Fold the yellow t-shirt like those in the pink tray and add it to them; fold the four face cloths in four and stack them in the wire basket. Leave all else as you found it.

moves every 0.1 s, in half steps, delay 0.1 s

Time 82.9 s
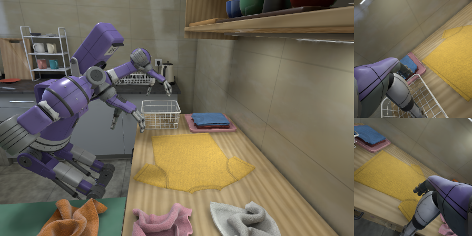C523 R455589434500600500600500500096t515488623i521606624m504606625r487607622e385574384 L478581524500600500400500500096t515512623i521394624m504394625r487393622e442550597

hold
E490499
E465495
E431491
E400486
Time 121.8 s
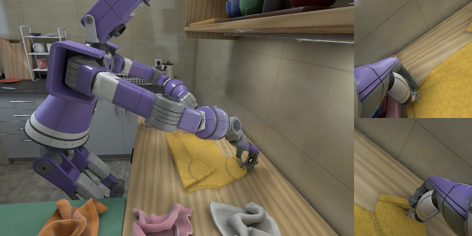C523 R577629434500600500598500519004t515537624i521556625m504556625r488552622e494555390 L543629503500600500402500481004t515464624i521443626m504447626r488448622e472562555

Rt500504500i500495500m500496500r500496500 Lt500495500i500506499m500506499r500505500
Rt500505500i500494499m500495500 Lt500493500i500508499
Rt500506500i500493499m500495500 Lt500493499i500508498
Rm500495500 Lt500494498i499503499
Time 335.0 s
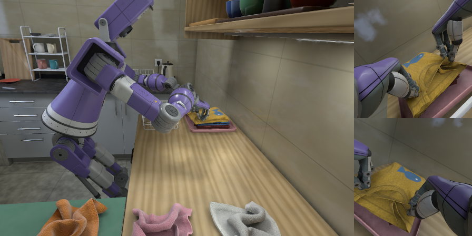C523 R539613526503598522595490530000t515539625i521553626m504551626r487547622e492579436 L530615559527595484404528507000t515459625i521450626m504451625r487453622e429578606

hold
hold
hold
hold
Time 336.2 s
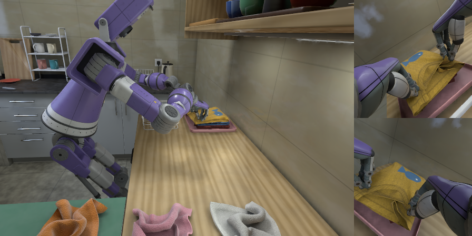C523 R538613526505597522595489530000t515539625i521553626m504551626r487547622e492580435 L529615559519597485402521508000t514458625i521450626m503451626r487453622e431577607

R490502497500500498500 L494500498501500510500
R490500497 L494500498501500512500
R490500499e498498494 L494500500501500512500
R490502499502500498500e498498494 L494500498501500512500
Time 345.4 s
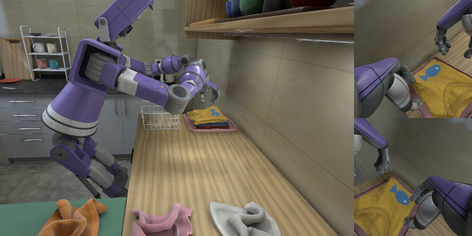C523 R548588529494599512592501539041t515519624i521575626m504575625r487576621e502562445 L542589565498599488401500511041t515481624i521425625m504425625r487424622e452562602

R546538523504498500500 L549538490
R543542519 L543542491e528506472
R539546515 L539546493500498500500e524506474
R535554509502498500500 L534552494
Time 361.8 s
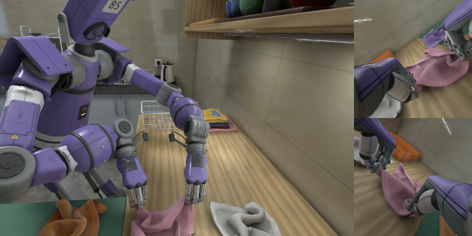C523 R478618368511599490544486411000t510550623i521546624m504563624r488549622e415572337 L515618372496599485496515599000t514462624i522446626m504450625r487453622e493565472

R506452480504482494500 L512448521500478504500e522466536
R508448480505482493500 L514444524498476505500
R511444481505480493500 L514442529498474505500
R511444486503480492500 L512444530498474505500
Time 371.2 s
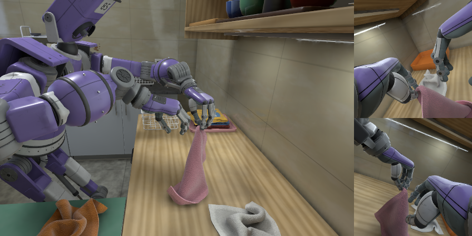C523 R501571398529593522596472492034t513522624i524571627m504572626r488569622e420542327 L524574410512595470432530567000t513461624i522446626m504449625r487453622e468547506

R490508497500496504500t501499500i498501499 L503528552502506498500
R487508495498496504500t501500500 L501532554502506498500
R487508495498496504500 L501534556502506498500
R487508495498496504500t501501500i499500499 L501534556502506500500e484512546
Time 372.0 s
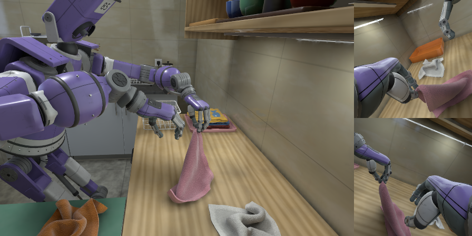C523 R496575396522595522597477499036t514521624i521573625m504572625r488573622e415540326 L525588433512595472439530573000t513461624i522446626m504449625r487453622e463553525

R487510495499496506500 L501540552504504500500
R487510495499496506500 L501542552504502498500
R487510495498496504500 L499544550506502497500
R487508495498496504500 L499544548506502499500
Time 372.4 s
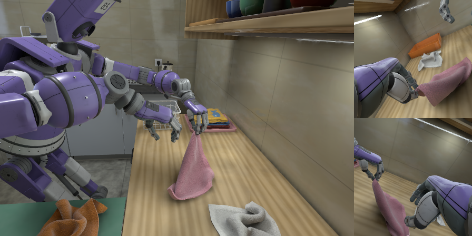C523 R493577395518596522598481501036t514521624i521573625m504572625r488573622e413538325 L525597444513596474441529575000t513461624i522446626m504449625r487453622e458557532

R487508495498496504500 L498544546506502499500
R489508495498496504500 L500546546504502498500
R489510495498496504500 L500546546504502498500
R487510495500498504500 L501544548506502497500e484508522
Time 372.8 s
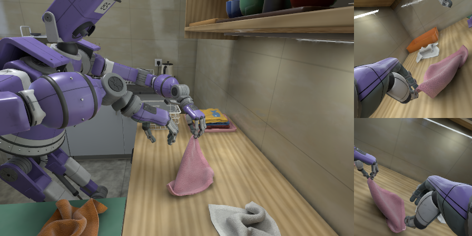C523 R490579394514597521599484505036t514521624i521573625m504572625r488573622e410537325 L525608456514596477443526578000t513461624i522446626m504449625r487453622e453562538

R488508497500496504500 L501542548506502499500e486506519
R488508497498496504500 L499540548504500502500e484510518
R489508495498496504500 L498540544504500502500e483512514
R489508495498496504500 L498536542504500502500e485508511
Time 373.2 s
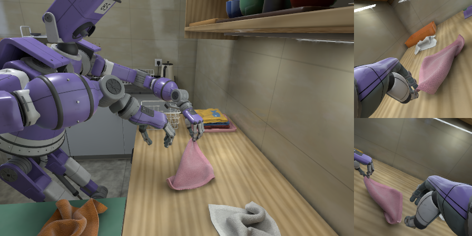C523 R488581393511597521599487507036t514521624i521573625m504572625r488573622e408536324 L525615465514597480443524579000t513461624i522446626m504449625r487453622e451563541

R492506497 L496530537504500504500
R494506497500498502500 L497524532
R494506499500498504500 L497522526502500502500
R494504499 L498518520502500502500
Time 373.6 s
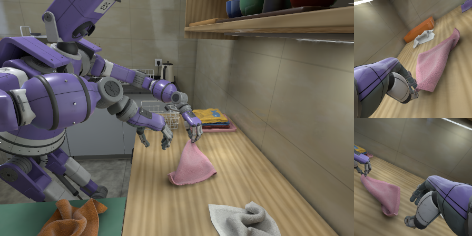C523 R486582393509597521599489509036t514521624i521573625m504572625r488573622e406535324 L524621472512598483443521579000t513462624i522446626m504449625r487453622e448565543

R496502498 L498512516
L499506510502500500500
hold
hold
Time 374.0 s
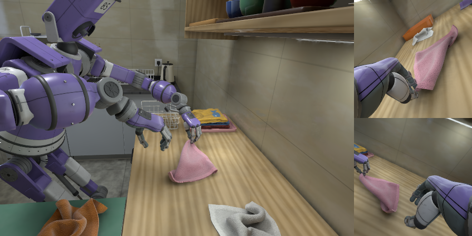C523 R485582392508597521599490510036t514521624i521573625m504572625r488573622e406534324 L524624475512598484443520580000t513462624i522446626m504449625r487453622e447566544

hold
hold
hold
R500500498 L500500498
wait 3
R515504507498496500500t501501500i500499500r500498500
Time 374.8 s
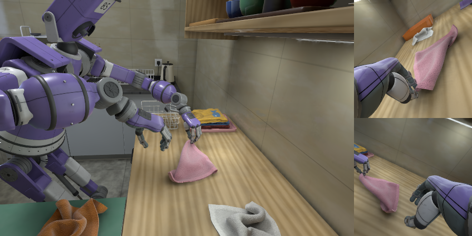C523 R485582392508597521599490510036t514521624i521573625m504572625r488573622e405534324 L524624475512598484443520580000t513462624i522446626m504449625r487453622e447566544

R529508513496494500500t501506499i500496499m500498499
R548516521496492502500t500501500i500499500m500499500
R561520526496490500500t500506499i500496499m500498500
R574526533494488501500t500498501i500501501m500500501
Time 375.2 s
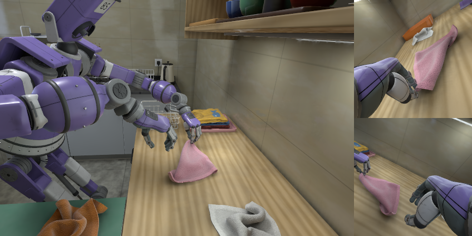C523 R493585395506598519599491515032t515524624i521570625m504571625r488571622e417542326 L524624475512598484443520580000t513462624i522446626m504449625r487453622e447566544

R582530538494488501500t500503500i500498500m500499500
R585536544494486501500t500497501i500502500m500501500
R582538542494486501500i500501500e581538550
R581540544492486501500e578532555
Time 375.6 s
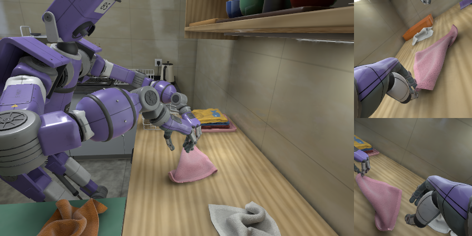C523 R507591402503599516597493523030t515525624i521569625m504571625r488571622e431551333 L524624475512598484443520580000t513462624i522446626m504449625r487453622e447566544

R579540545492486501500e572530559
R577544547492488501500e568528564
R575546547492490503500e567524572
R575550551490492505500e566520580
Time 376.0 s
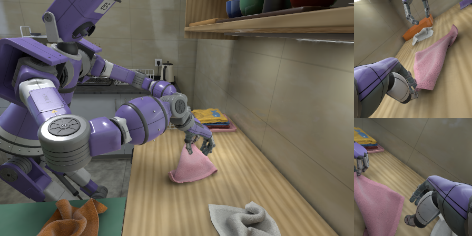C523 R526601413500599510594497534033t515523624i521571625m504571625r488571622e451559350 L524624475512598484443520580000t513462624i522446626m504449625r487453622e447566544

R569548550490496503500
R561550546490496503500
R552544539492498503500
R541536530494498503500
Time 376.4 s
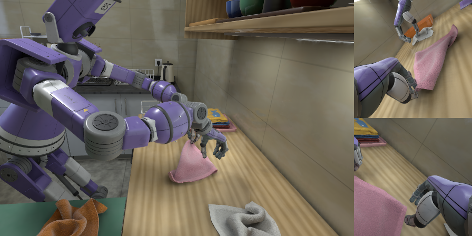C523 R539610422496600504592502538033t515523624i521571625m504572625r488571622e460561363 L524624475512598484443520580000t513462624i522446626m504449625r487453622e447566544

R528526521494498503500
R515512511
hold
hold
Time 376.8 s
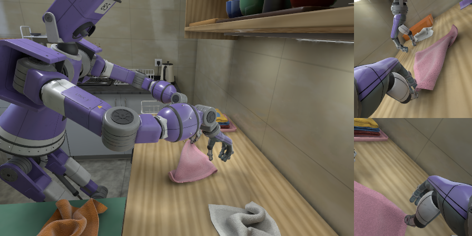C523 R545616427493600500592506539033t515523624i521571625m504572625r488571622e465562374 L524624475512598484443520580000t513462624i522446626m504449625r487453622e447566544

hold
R500510500
R500522500
R500532500
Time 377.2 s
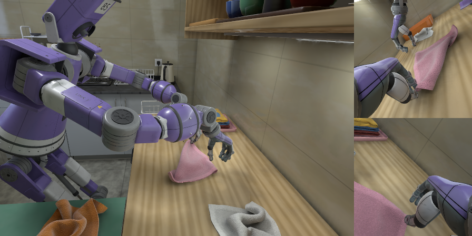C523 R545616427493600500592506539033t515523624i521571625m504572625r488571622e465562374 L524624475512598484443520580000t513462624i522446626m504449625r487453622e447566544

R500536500
R498540500
R500538500
R500536498
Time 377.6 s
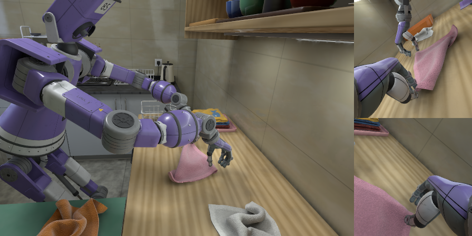C523 R545624427493600501592506539033t515523624i521571625m504572625r488571622e464566376 L524624475512598484443520580000t513462624i522446626m504449625r487453622e447566544

R500526500
R500514500
hold
hold
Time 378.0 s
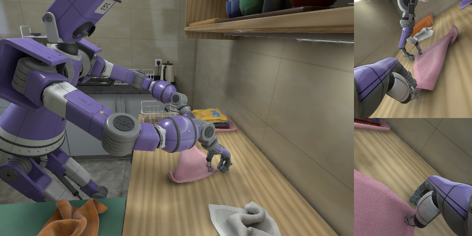C523 R545629427493600500592506539033t515523624i521571625m504571625r488571622e464568377 L524624475512598484443520580000t513462624i522446626m504449625r487453622e447566544

Rt500503500i500497500m500498500r500497500
Rt500505500i500495500m500496500r500495500
Rt500505500i500495500m500496500r500495500
Rt500505500i500495500m500496500r500495500
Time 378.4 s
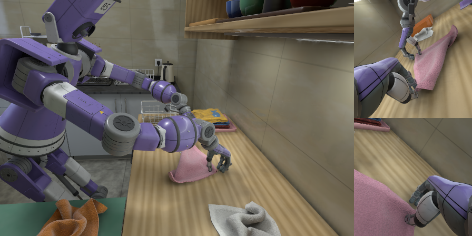C523 R545629427493600500592506539027t515526625i521566625m504568625r488567622e464568378 L524624475512598484443520580000t513462624i522446626m504449625r487453622e447566544

Rt500505500i500495500m500496500r500495500
Rt500505500i500495500m500496500r500495500
Rt500506500i500494500m500495500r500495500
Rt500506500i500494500m500495500r500495500
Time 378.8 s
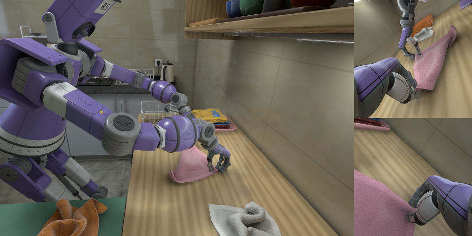C523 R545629427493600500592506539018t515529625i521561626m504564625r488561622e464568378 L524624475512598484443520580000t513462624i522446626m504449625r487453622e447566544

Rt500507499i500494499m500495500r500495500
Rt501507499i500494499m500495500r500495500
Rt501508499i500494500m500495500r500495500
Rt501502499m500495500r500495500
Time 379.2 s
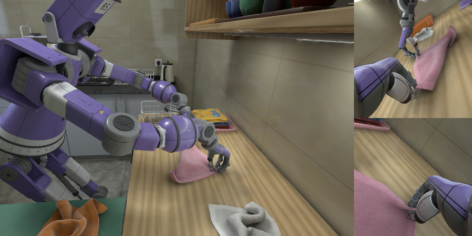C523 R545629427493600500592506539009t514533625i521556626m504558625r488555622e464568378 L524624475512598484443520580000t513462624i522446626m504449625r487453622e447566544

Ri500493499m500495500r500495500
Ri500492498m500494500r500495500
Rm500494499r500496500
Rt500502500m500493499
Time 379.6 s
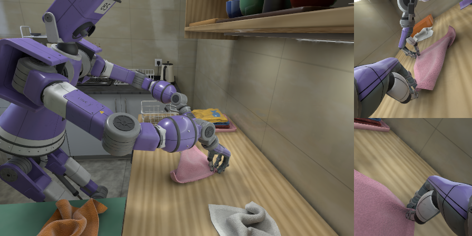C523 R545629427494600500592506539005t515532625i522551626m504553626r488549622e464568378 L524624475512598484443520580000t513462624i522446626m504449625r487453622e447566544

Rt500511498i499494498m500497498
Rt502527490i498485493m501493495
Rt504541481i497477488m501488493
Rt505542477i497474486m501487493
Rt506541478
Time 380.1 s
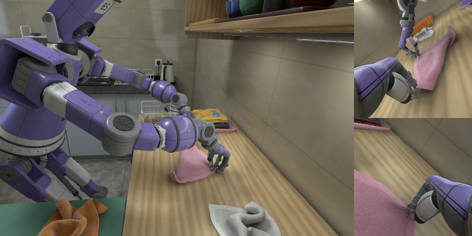C523 R545629427493600500592506539001t515534624i519550625m503550625r488547622e464568378 L524624475512598484443520580000t513462624i522446626m504449625r487453622e447566544

R498504498t505541477i497473485
R496504498m500488493
R494504499500500502500m500487493
R494504497498500504500
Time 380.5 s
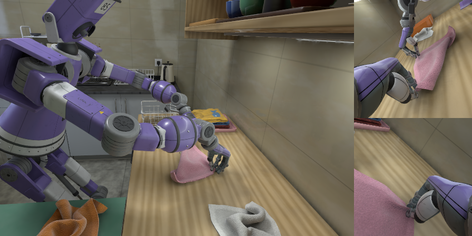C523 R545629427494600500592506539000t516535624i522550626m506550625r488547622e463568377 L524624475512598484443520580000t513462624i522446626m504449625r487453622e447566544

R494502497
R494502497498500504500
R494504497498500504500t505541477
R494502499498500504500
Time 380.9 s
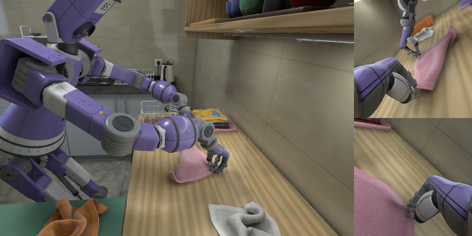C523 R543629426491600500592508539000t516535624i522550626m503548625r488547622e463568377 L524624475512598484443520580000t513462624i522446626m504449625r487453622e447566544

R494502499497500506500
R496502498497500508500
R498502498497500508500
R498502498497500506500
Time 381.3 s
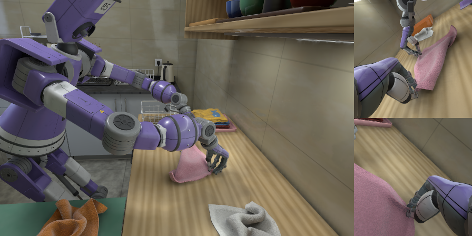C523 R542629426487599498591513539000t516535624i522550626m503548625r488547622e464567378 L524624475512598484443520580000t513462624i522446626m504449625r487453622e447566544

hold
hold
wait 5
R498492500
R496482500
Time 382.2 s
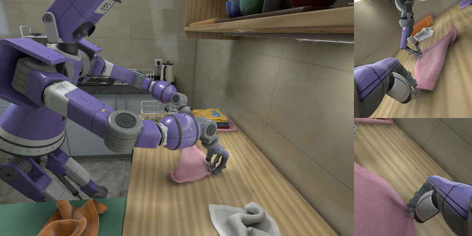C523 R542629426484599496591516538000t516535624i522550626m503547625r488547622e465566379 L524624475512598484443520580000t513462624i522446626m504449625r487453622e447566544

R496476500e503484490
R496476500
R498476500
R498478498
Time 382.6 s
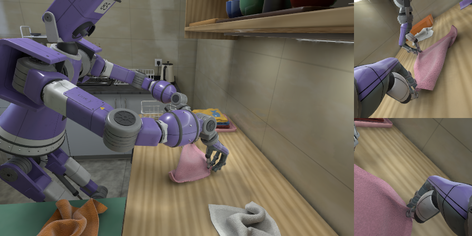C523 R541625426484599496591516538000t516535624i522550626m503547625r488547622e465564377 L524624475512598484443520580000t513462624i522446626m504449625r487453622e447566544

R498484500
hold
hold
hold
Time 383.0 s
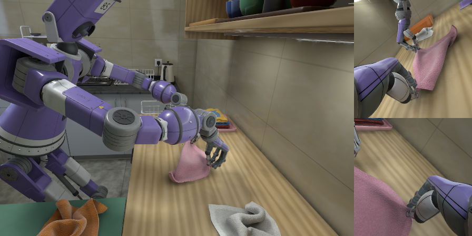C523 R541622426484599496591516538000t516535624i522550626m503547625r488547622e465563376 L524624475512598484443520580000t513462624i522446626m504449625r487453622e447566544

hold
R496492498502500500500 L500490500500500498500t504478491i498515494m500507497
R492482497502500496500 L498480498502500496500t506467483i497522490m501510494
R487470495503502494500 L498468498503502492500t507461478i496525487m501512493
R485462495505502491500 L496460496503502492500t507460477
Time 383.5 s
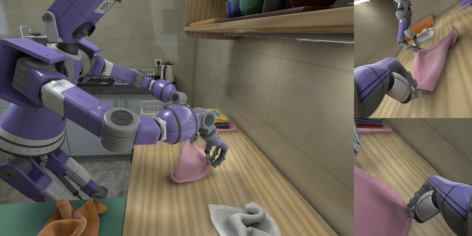C523 R540619425486599497591514538000t516535624i522550626m503547625r488547622e464563374 L524621475514598485443520580000t514461624i522447626m505450625r487453622e447565545

R483454492505502489500 L495450494505502489500i497525487
R479446492507502489500 L495444494505502487500
R479440490507502487500 L497438494505504485500
R479438490507504487500 L498436496507504485500e500468516
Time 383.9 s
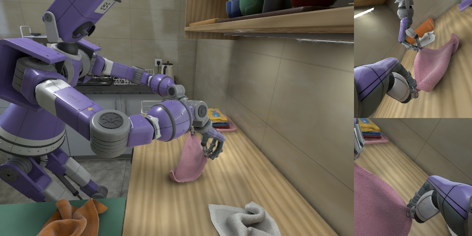C523 R536608424494600502593504537000t516535624i522550626m503548625r488547622e461561365 L523610474522597488447523582000t514461624i522447626m507450625r487453622e446561548

R479438490509504487500e480480458 L496434496507504485500e499466514
R481436490509502485500 L495436494507502485500
R481434490509502485500 L497434494505500485500
R481436490507504487500 L499434492503500488500
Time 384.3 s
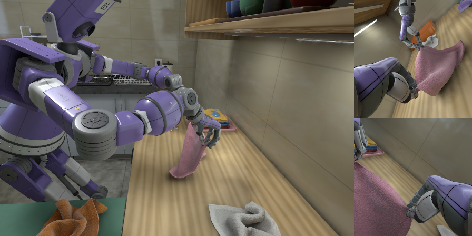C523 R532595422506600508593492535000t516536624i522551626m503548625r488547622e456557356 L523596473533594492451524584000t514461624i522447626m507450625r487453622e445554551

R483438490507506487500 L499434494503498490500
R485438489507506487500 L499436494503496490500
R485436489507504487500t505541478 L499434494503496490500
R485438489507504487500 L499438494503498490500
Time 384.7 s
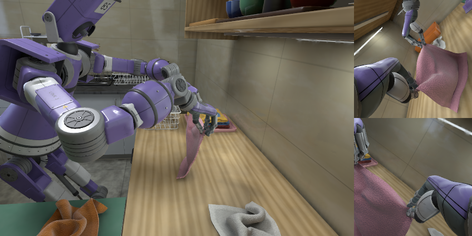C523 R528580420517598513593480530000t516536624i522551626m503548625r488547622e451553348 L523580472541591495452527583000t514461624i522447626m507450625r487453622e446549552

R485436489507506487500e484478477 L501436494503498490500e506472499
R487442489507506487500m502488493e486478481 L501440494503498490500e506472499
R489448491505504489500 L499446494503498490500e506478497
R491456493505502491500 L499458494503498492500e506482497
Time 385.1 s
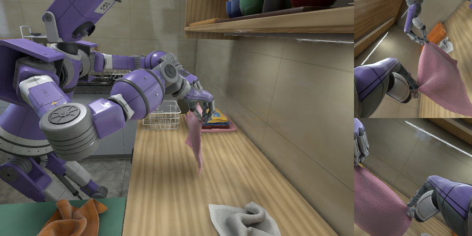C523 R526568418526595516592471526000t516537624i522552626m504548625r488547622e448550345 L523568471548588497452529583000t514461624i522447626m507450625r487453622e447544552

R493466495503502494500 L502466496501498494500
R496476496502502496500 L502476498
hold
R500496500 L500496500
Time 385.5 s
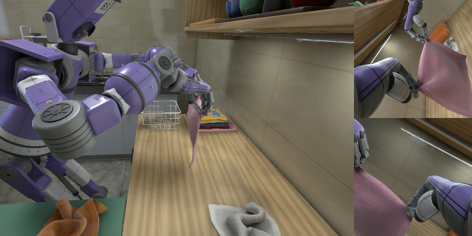C523 R525561417530594518591466524000t517537624i522552626m505548625r488547622e447548343 L524561470551586498453530583000t514461624i522447626m507450625r487453622e448541552

hold
hold
hold
hold
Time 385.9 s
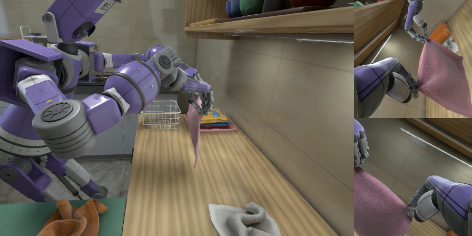C523 R525561417530594518591466524000t517537624i522552626m505548625r488547622e447548343 L524561470551586498453530583000t514461624i522447626m507450625r487453622e448541552

hold
hold
R500500500502500498500
hold
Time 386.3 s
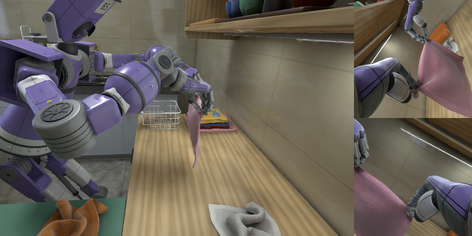C523 R525561417530593518591466524000t517537624i522552626m505548625r488547622e447548343 L524561470551586498453530583000t514461624i522447626m507450625r487453622e448541552

R500500498500500500500
hold
R500500500
hold
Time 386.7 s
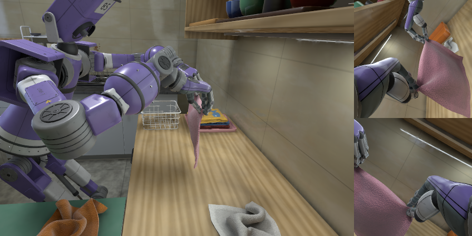C523 R525561417530593518591466523000t517537624i522552626m505548625r488547622e447548343 L524561470551586498453530583000t514461624i522447626m507450625r487453622e448541552

hold
hold
hold
hold
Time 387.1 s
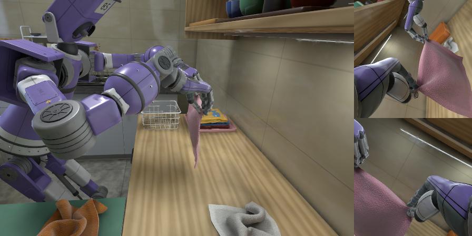C523 R525561417530593518591466523000t517537624i522552626m505548625r488547622e447548343 L524561470551586498453530583000t514461624i522447626m507450625r487453622e448541552

hold
hold
hold
hold
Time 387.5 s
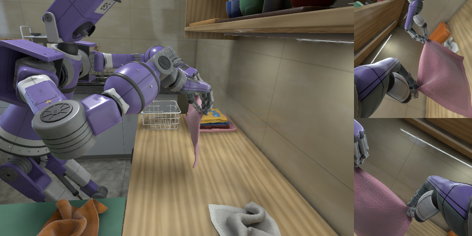C523 R525561417530593518591466524000t517537624i522552626m505548625r488547622e447548343 L524561470551586498453530583000t514461624i522447626m507450625r487453622e448541552

hold
hold
hold
hold
